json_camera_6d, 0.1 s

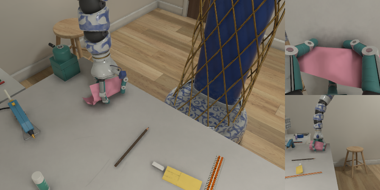R -118 -5 869, 10 78 62, -94 28 -19, 63, tips 0 -45 147, 31 18 147, -32 19 145. Camera 618, 1 -72 -69
{"arm": {"position": [-0.118, -0.005, 0.869], "rotation": [0.322, 0.561, -0.762, -0.941, 0.276, -0.195], "gripper": 0.063, "thumb": [0.000, -0.045, 0.147], "index": [0.031, 0.018, 0.147], "middle": [-0.032, 0.019, 0.145]}}

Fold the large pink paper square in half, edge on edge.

{"arm": {"position": [-0.118, -0.004, 0.871], "rotation": [0.318, 0.542, -0.778, -0.939, 0.291, -0.182], "gripper": 0.062, "thumb": [0.000, -0.044, 0.147], "index": [0.030, 0.018, 0.147], "middle": [-0.033, 0.019, 0.146]}}
